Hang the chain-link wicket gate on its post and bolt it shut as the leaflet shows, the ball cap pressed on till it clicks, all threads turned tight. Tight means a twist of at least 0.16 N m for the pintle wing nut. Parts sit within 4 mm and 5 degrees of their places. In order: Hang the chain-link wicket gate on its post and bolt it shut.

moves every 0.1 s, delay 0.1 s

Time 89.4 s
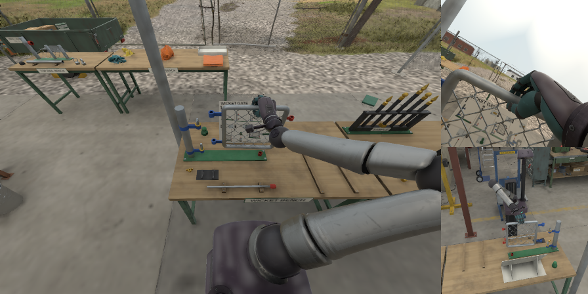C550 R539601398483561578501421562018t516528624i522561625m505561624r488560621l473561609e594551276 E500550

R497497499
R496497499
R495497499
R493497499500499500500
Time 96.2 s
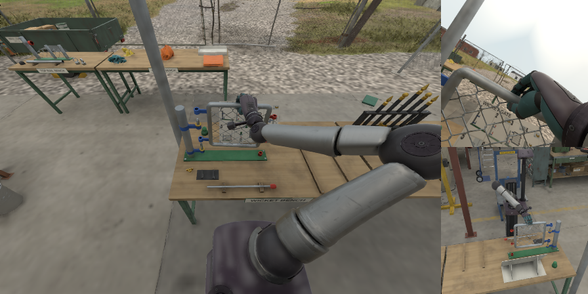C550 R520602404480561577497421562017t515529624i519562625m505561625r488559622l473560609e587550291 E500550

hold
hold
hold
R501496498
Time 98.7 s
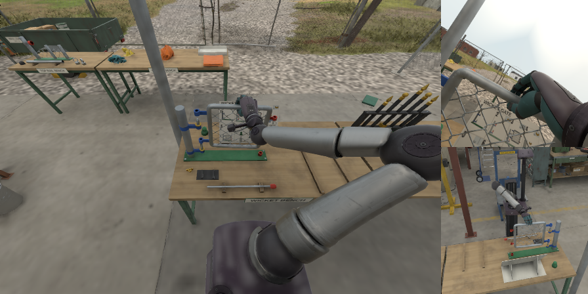C550 R521604402480561577497421562018t515529624i520562625m505561625r488559622l473560609e588551291 E500550

R500500495l500498499
R500499495
R501498495
R501498496
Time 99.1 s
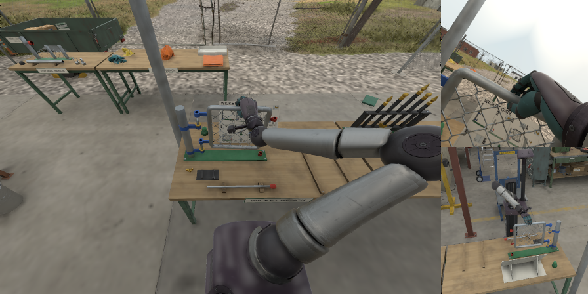C550 R520605401480561577497421562018t515529624i520562625m505561625r488559622l473560608e588551291 E500550

hold
hold
hold
R500496497
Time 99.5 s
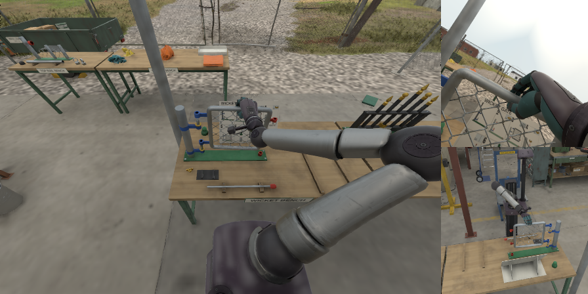C550 R521606401480561577497421562018t515529624i520562625m505561625r488559622l473560608e588551291 E500550

hold
hold
hold
hold
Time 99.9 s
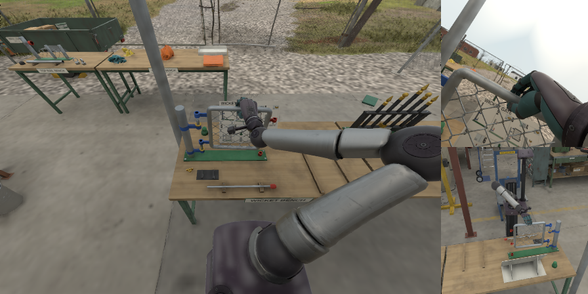C550 R521606401480561577497421562017t515529624i520562625m505561625r488559622l473560608e588551290 E500550

hold
hold
R500497497r501497499l501498500
R500498497
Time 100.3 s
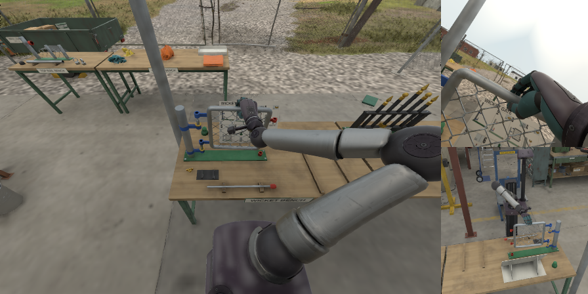C550 R521606401480561577497421562018t515529624i520562625m505561625r488559622l473560608e588551290 E500550

R500499497
R500499497
R500499497
R500499497
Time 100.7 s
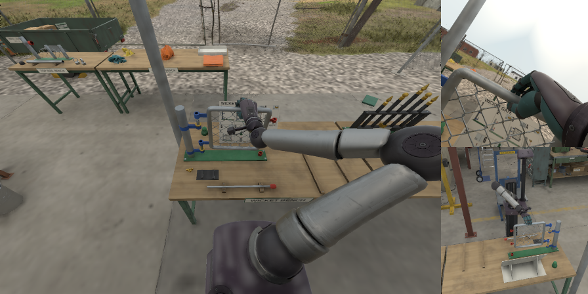C550 R520606400480561577497421562018t515529624i520562625m505561625r488560622l473560609e588551291 E500550

R500500497
R500500497
R500500497
hold
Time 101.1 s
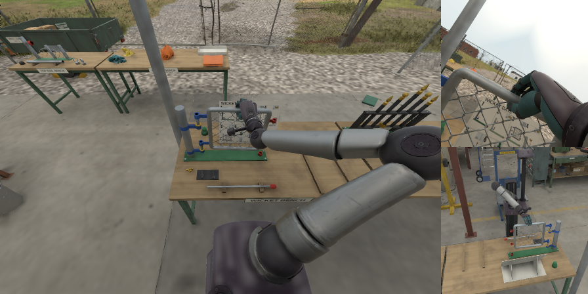C550 R520607400480561577497421562018t515529624i520562625m505561625r488560622l473560609e589552291 E500550

R500498498
hold
R500497498
hold
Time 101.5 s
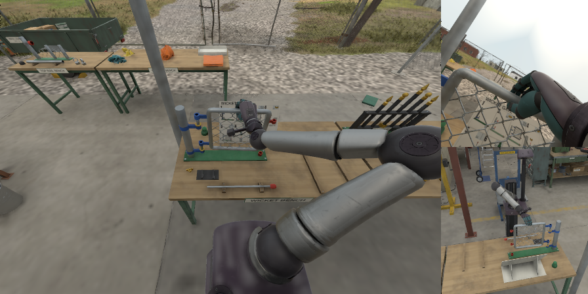C550 R520608400480561577497421562018t515529624i520562625m505561625r488560622l473560609e589552292 E500550

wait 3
R500496498
R500496499
R500496500500499500500
R500496501
R501496502500498500500
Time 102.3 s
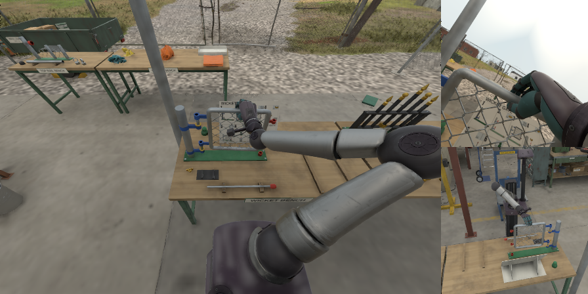C550 R520608401479561576497422562018t515529624i520562625m505561625r488560622l473560609e589553292 E500550

R501496502
R501496502
R500496502500499500500
R500496502
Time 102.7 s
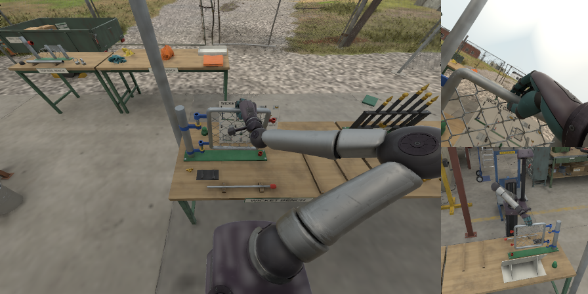C550 R520608402478561576496422562018t515529624i520562625m505561625r488560622l473560609e590553293 E500550

R500496502499498500500
R500496502
R500496502r500498499l501497499
R501496502500499500500
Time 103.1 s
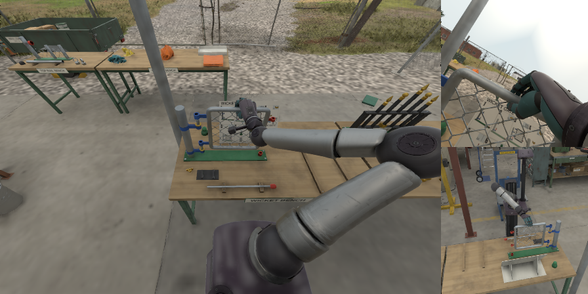C550 R520608403477562575495422563018t515529624i520562625m505561625r488560622l473560609e590554293 E500550

R500496502500499500500
R501497502
R500498501500499500500
R500499500
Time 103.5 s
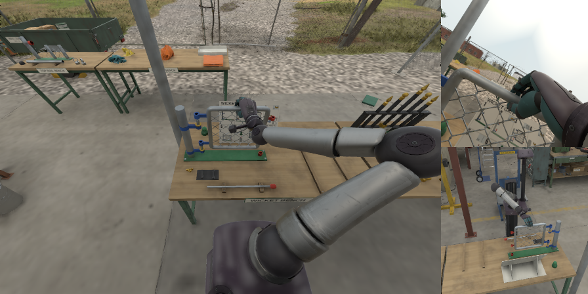C550 R520608405476562575494422563018t515529624i520562625m505561625r488560622l473560609e590555294 E500550

R500500499500499500500
R501501499
R501501498
R501501498
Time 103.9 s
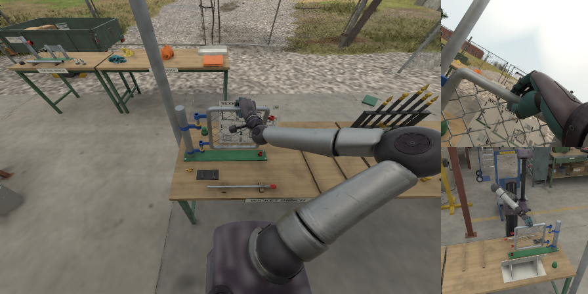C550 R520609405476562574493423563018t515529624i520562625m505561625r488560622l473560609e591556295 E500550

R500501498
hold
R500500498
hold
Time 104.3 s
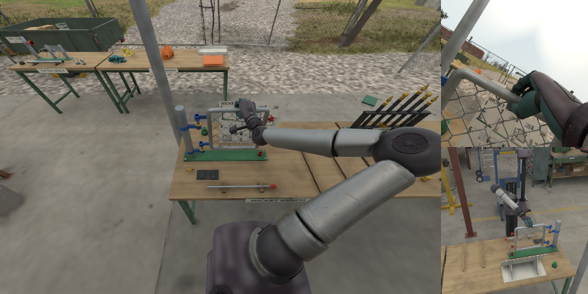C550 R520611405476562574494423563018t515529624i520562625m505561625r488560622l473560609e592557296 E500550

hold
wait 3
R500497497
R501499497
R501501497
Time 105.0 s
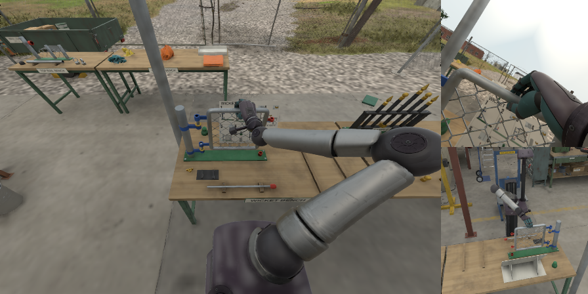C550 R520611405476562574494423563018t515529624i520562625m505561625r488560622l473560609e592557296 E500550

R501504497
R500505497
R500507497
R500508498
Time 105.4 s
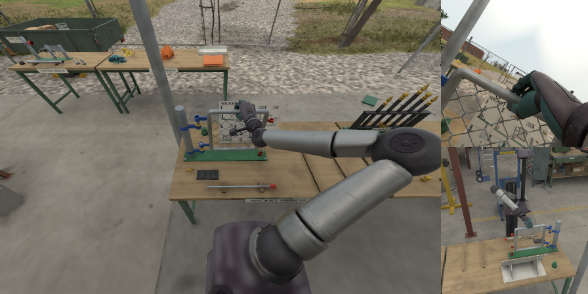C550 R520613405476562574493423563018t515529624i520562625m505561625r488560622l473560609e592559297 E500550

R501509498
R501508498
R501507498
R500505498e503509506
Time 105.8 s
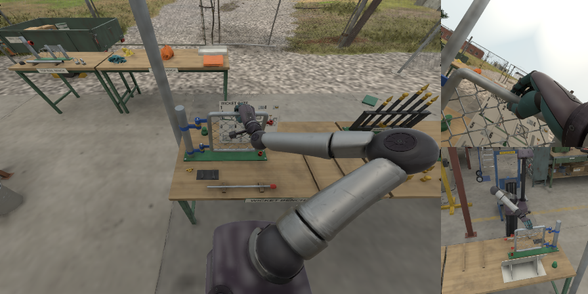C550 R520617405476562574494423563018t515529624i520562625m505561625r488560622l473560609e594561299 E500550

R500503498
R500501498
hold
R500499497
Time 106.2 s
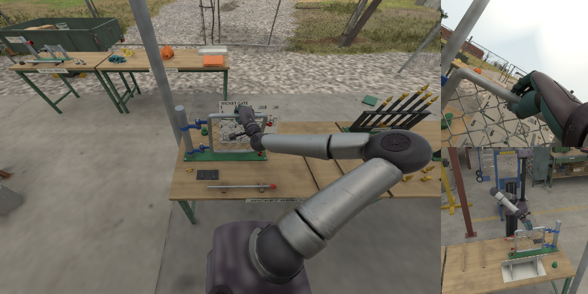C550 R520619405476562574494423563017t515529624i520562625m505561625r488560622l473560609e595563301 E500550

hold
hold
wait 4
R499500499t502523492i500490497m500498499r500499500l500499500
Rt500499500i500499500m500499500r500499500l500500501
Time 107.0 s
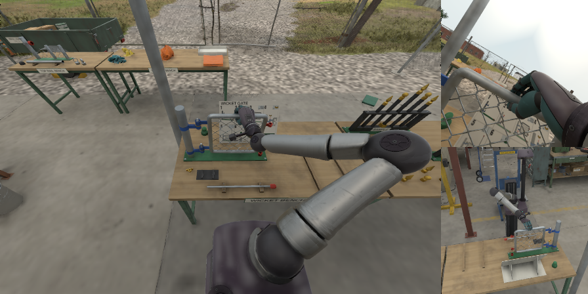C550 R520620405476562574494422563018t515529624i520562625m505561625r488560622l473560609e595564301 E500550

Rt500498500i500502500m500502500r500502500l500502500
R498500498499500500500t500497500i500504500m500504500r500504500l500502500
Rt500492499i500511499m500511500r500513500l500509500
Rt501488499i500514499m500513500l499515500
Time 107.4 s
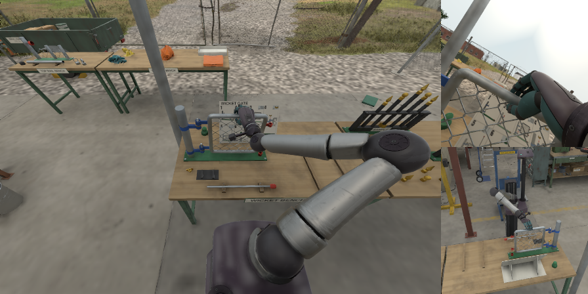C550 R520619405476562574494423563028t515524624i520568625m505567625r488566622l473564609e595563301 E500550

R501500499t500492500i500509500r500510499l500514500
Rt500497500r500506499l500509500
Ri501500500
Rt500501500
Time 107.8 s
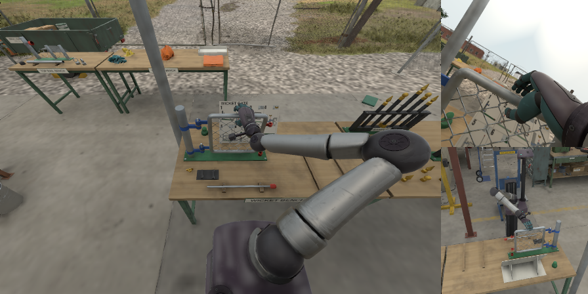C550 R520620405476563574494423563045t515516624i521576625m505576625r488577621l473578609e594563301 E500550

R500499498
R501497496
R502493491
R504489487
R505483483
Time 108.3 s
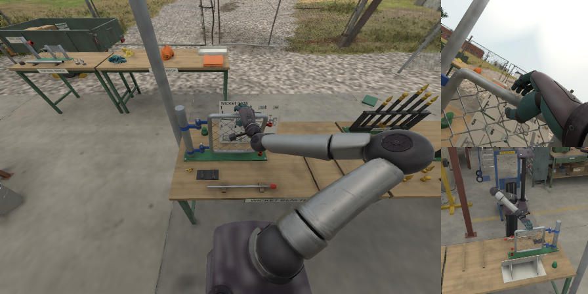C550 R520618403476563574494423563045t515517624i521576625m505576625r488577621l473578609e594562299 E500550

R506478481499501500500
R504471483497503499500
R501464488494506498500
R496459496490508497500
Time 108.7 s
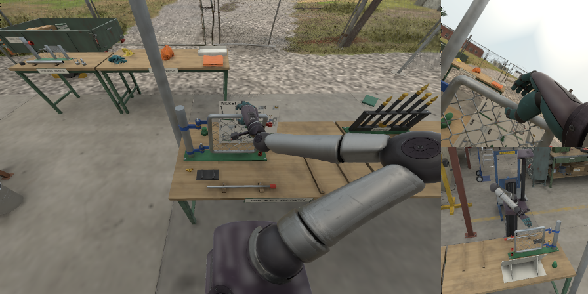C550 R522610398478565573495425566045t515517624i521576625m505576625r488577621l473578609e590552289 E500550

R493456505488509496500
R492460510488509496500
R493467511491507497500
R495477508494505499500
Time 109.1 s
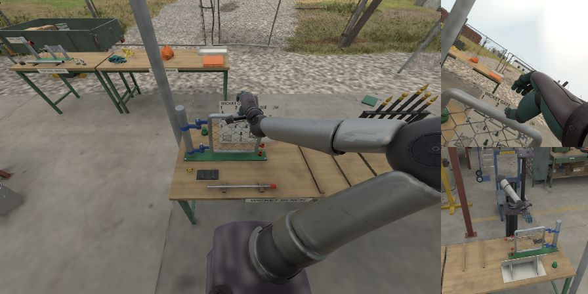C550 R521599401488574566499434575045t515517624i521577625m505576625r488577621l473578609e567535279 E500550

R498486504
R500493501499501500500
R501497500
hold
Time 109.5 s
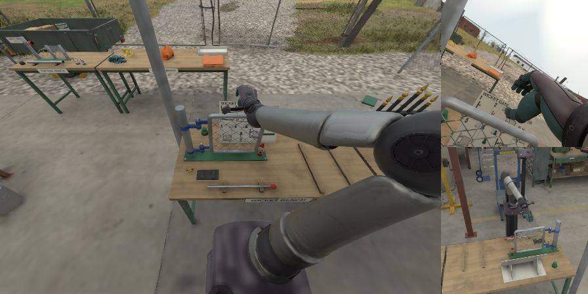C550 R520595402489576564500436577045t515517624i521577625m505576625r488577621l473578609e561533277 E500550

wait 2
Rt500497501i500504502m500502501r500499500
Rt500489502i501511502m500509502r500487496l501494499
Rt500479501i502521501m501520502r501468476l503476491
Rt500476498i502521498m502525499r502466457l506462471
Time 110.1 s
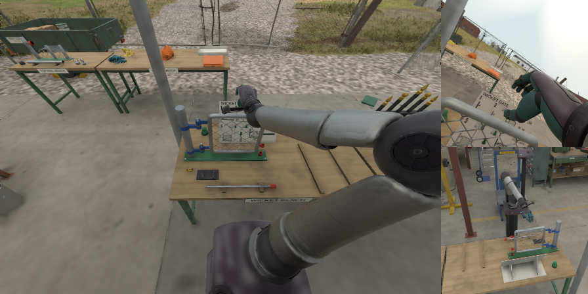C550 R520595402489576564500436577068t515505626i522590627m505587627r488559613l474568607e561533277 E500550

Rt500483497i501515497m502520498r502481454l504470457
Ri501507498r501495471l501488465
Rl500499481
Rm500501500r500501497
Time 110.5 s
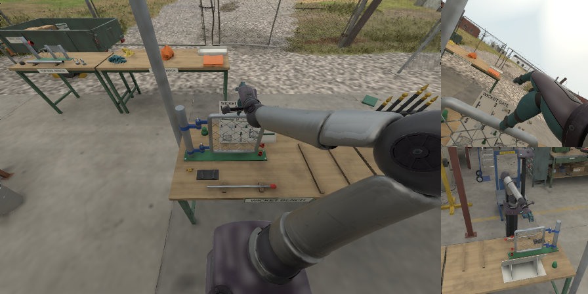C550 R520595402489576564500436577096t515488623i524604625m507606625r490540567l478539563e561533277 E500550

R500500498t500505501i500494500m500494500r500501499l501500497
R497501495t500511501i500488501m500488500
R492504490499500500500t500515501i500487500m500488500
R484510484498499500500t500512500i500488500m500488500e492497496
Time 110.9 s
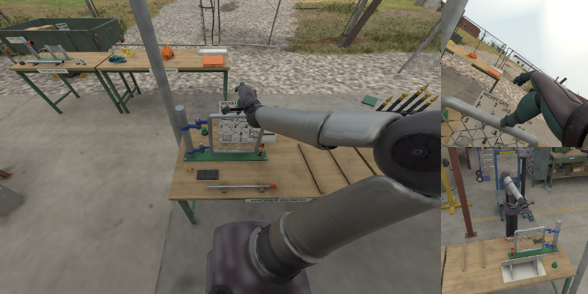C550 R519596401489576564500436577080t515499624i524593625m507596625r490541566l479539560e560533277 E500550

R475518478495498499500t500512500i500488500m500488500l500500499e489497498
R467529474493497499500t500513500i500488500m500488500e489498503
R461538473490495498500t500513500i500488500m500488500e488499511
R458546474488494498500t500511500i500495500m500488500e491502520
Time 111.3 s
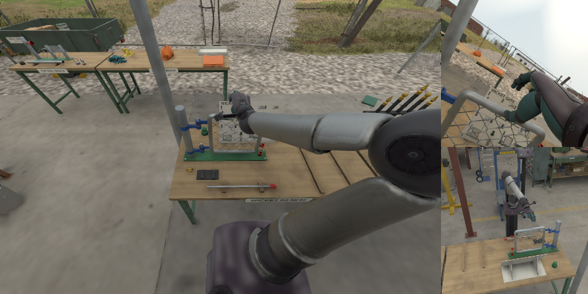C550 R510604394488580558497441581049t515515625i524578625m507581625r490541566l478539560e557532277 E500550

R457549476487494497500t500502500i500495500m500495500e495506530
R457552478487494497500t500502500i500497500m500496500
R457553479487494496500t500502500
R458555480487494496500t501515497i499493499m500492498r500500498l501501498
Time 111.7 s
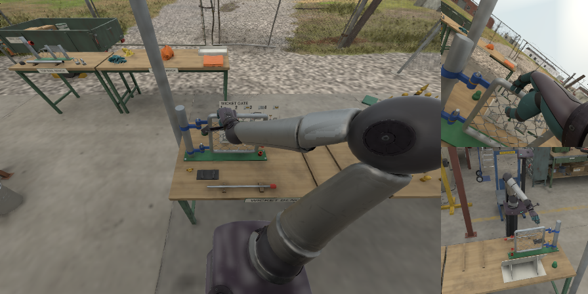C550 R496620387487588546490453588038t515520625i524573625m506573625r490541566l478539560e556534288 E500550

R458556482487494496500t500505499i500497499m500497499r500500499l501500500
R459556483487493496500t500498500i500501500m500501500l500500501e491525555
R459557484487493496500r500500501e487528556
R459557485487493495500e483531555
